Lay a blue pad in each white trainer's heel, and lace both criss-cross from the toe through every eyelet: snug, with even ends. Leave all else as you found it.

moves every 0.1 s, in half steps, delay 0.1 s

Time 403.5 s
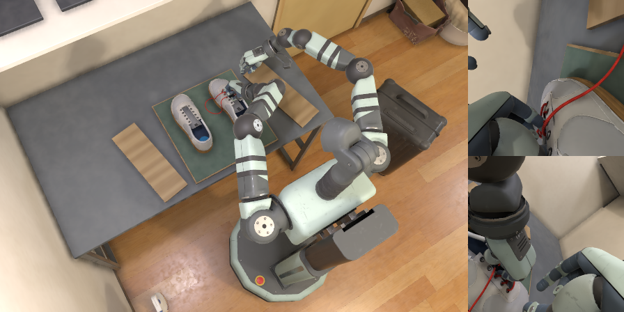C569 R535832459472595488408469474009t513524605i513553605m505537563r492534556e626785432 L521853443456588483544505410001t512471604i513451605m505463562r492466556e531782376

Lt501501501
hold
Lt501498500i500501500
L498500496t500494500i500503501
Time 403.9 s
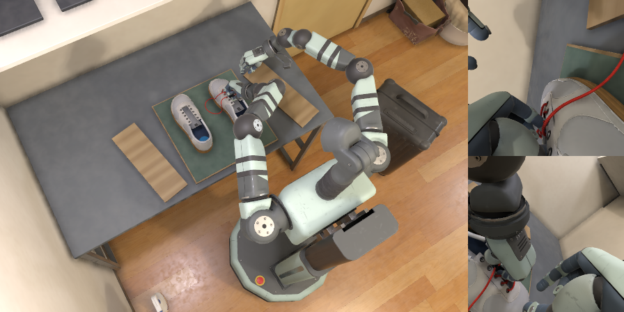C569 R535832459472595488408469474009t513524605i513553605m505537563r492534556e626785432 L521853443456588483544505410002t512471605i513451605m505463562r492466556e531782376

hold
Lt500494500i500504500
L500500497501500498500t501494500i501506499
L500498497502502494500t501494500i501506499
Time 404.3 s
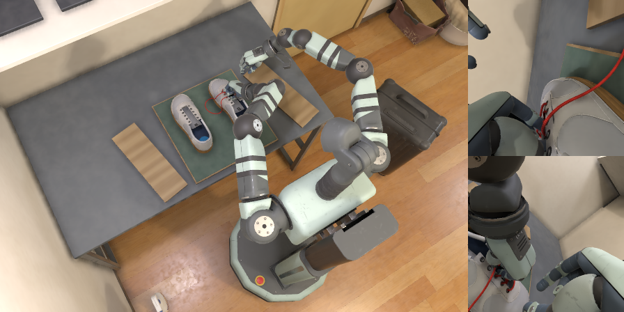C569 R535832459472595488408469474009t513524605i513553605m505537563r492534556e626785432 L521853443456588483544505410000t512466605i513454606m505463562r492466556e531782376

L501494496506504487500t501494499
L501490496511506478500i501506498
L502488494513508472500t501492498i501505498r500500499
L501486496514510467500t501491497i501506498m500500498r500500498
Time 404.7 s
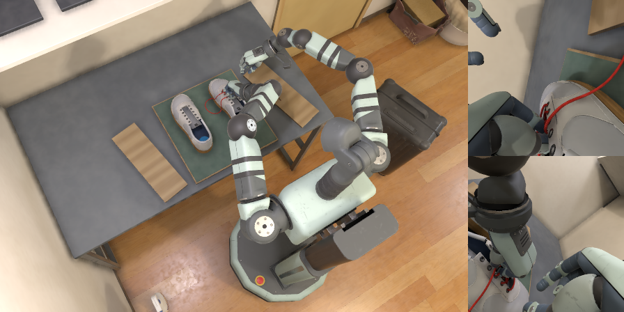C569 R535832459472595488408469474009t513524605i513553605m505537563r492534556e626785432 L521852443464592488542504409000t512464605i514456606m505463562r492466556e524779374

L499488494517512464500m500500497r500500497
L499488494518510466500
L499488494520510467500m500500497r500500498
L499488494520510467500r500499498
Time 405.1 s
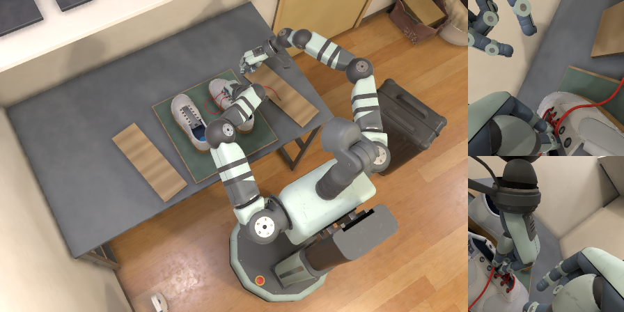C569 R535832459472595488408469474009t513524605i513553605m505537563r492534556e627785432 L522850443486599500536505407000t511462605i514455606m505463560r492466553e507775367

L499490494520512467500e423524452
L501492496521512468500
L500492497524510468500
L503490497525506469500
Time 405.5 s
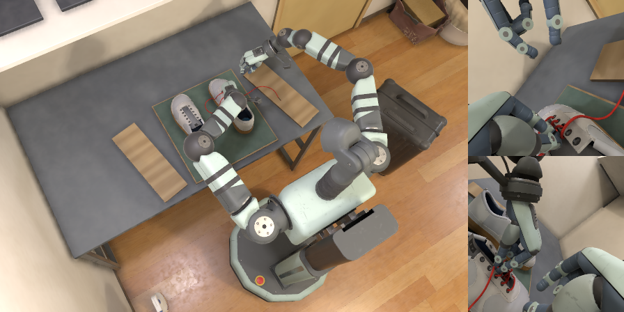C569 R535832459472595488408469474009t513524605i513553605m505537563r492534556e627785432 L523848443510598515530511405000t511462605i514455606m505463558r492465551e492779357

L504490498527502470500t502492498
L506490499526500472500i501508498m500500499
L506490499525500476500r500500499
L504492498520500483500
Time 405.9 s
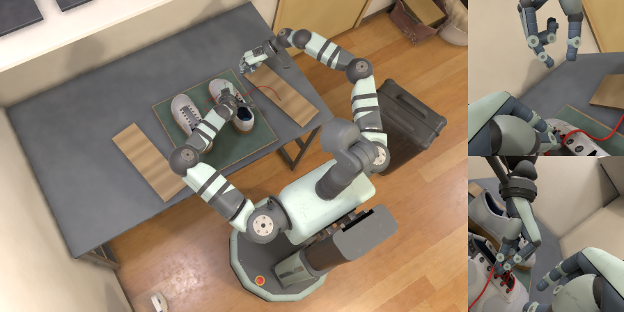C569 R534832459472595488408469474009t513524605i513553605m505537563r492534556e627785432 L524845444530590531531522407000t511462605i514455606m505463558r492465551e482785348

L504496498510500490500
L501496498504500495500
Li501506498
hold
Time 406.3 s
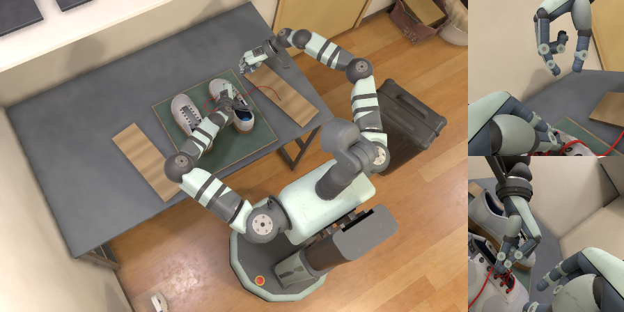C569 R534832459472595488408470474009t513524605i513553605m505537563r492534556e627785432 L525844444538584539533527410000t511463605i514456606m505463557r492465550e479789345

hold
L501494498502496494500
L500488497503492490500i501507498
L500480497507488482500e492516491
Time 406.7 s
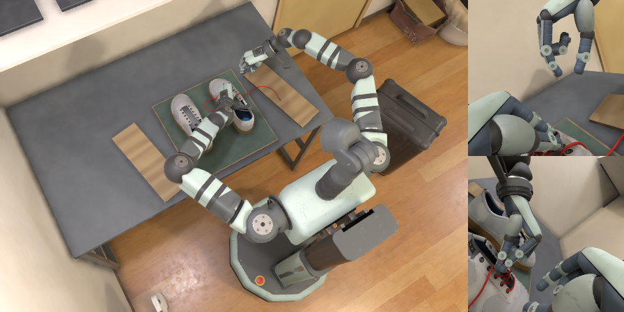C569 R534832459472595488408470474009t513524605i513553605m505537563r492534556e627785432 L525843444540582541535527411000t511463605i514456606m505463557r492465550e479789345

L500474497510484475500t502490497e488520483
L498470496513482469500e487524484
L498466496513480469500
L498464496513480469500m500500499
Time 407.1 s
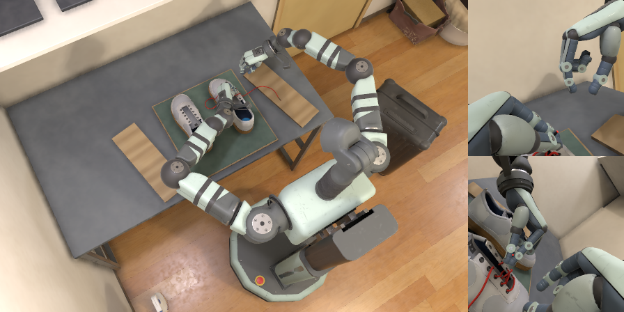C569 R534832459472595488408470474009t513524605i513553605m505537563r492534556e627785432 L525838444549571551550525417000t511463605i514456606m505463557r492465550e476792342

L500460497514480467500t502490497i501508497
L498450496514480467500r500499499
L497436495513480469500
L494412495512482473500t502490497
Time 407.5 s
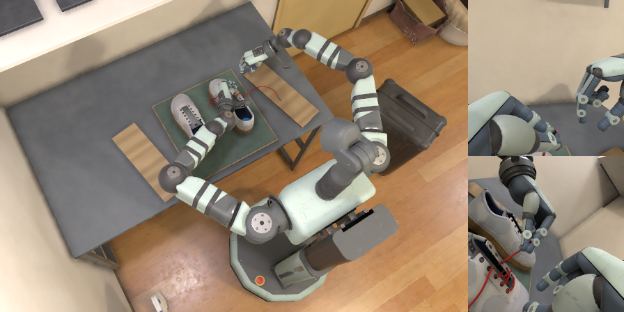C569 R534832459472595488408470474009t513524605i513553605m505537563r492534556e627785432 L524828444555554564567518428000t511463605i514456606m505463557r492465550e475795339

L491398492509486479500m500500499e496470492
L489386491508488481500t502490497
L488386493508488481500
L491384492508488481500i502509497r500500499
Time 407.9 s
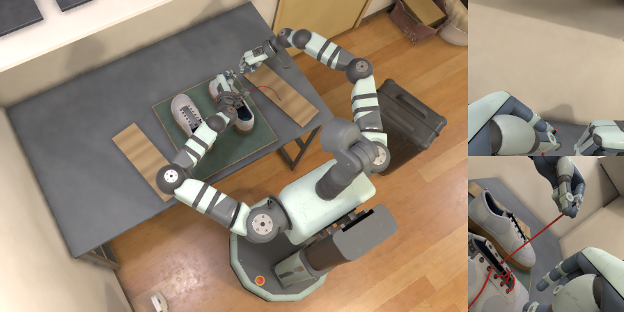C569 R534832459472595488408470474009t513524605i513553605m505537563r492534556e627785432 L523810443556542572575512435000t511462605i514456606m505462556r492464549e474789336

L491386492507488482500t503489497m500500499
L491386492507488482500e511454499
L491392492507488482500i501510497m500501498e513460503
L492412494506492487500
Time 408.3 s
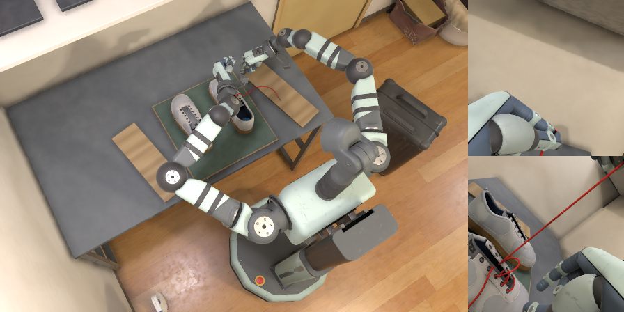C569 R534832459472595488408470474009t513524605i513553605m505537563r492534556e627785432 L521786442554531578581504442000t512462605i515456606m505462556r492465549e475778334

L495434496504496493500
L498454499501498498500m500500499
L501466498
L503480497
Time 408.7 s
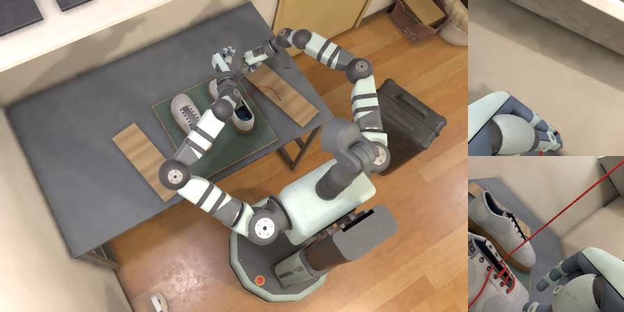C569 R534832459472595488408470474009t513524605i513553605m505537563r492534556e626785432 L519770442553526581584500445000t511463605i514456606m505462555r492465549e478771334

hold
hold
hold
hold
R501504483504498495500
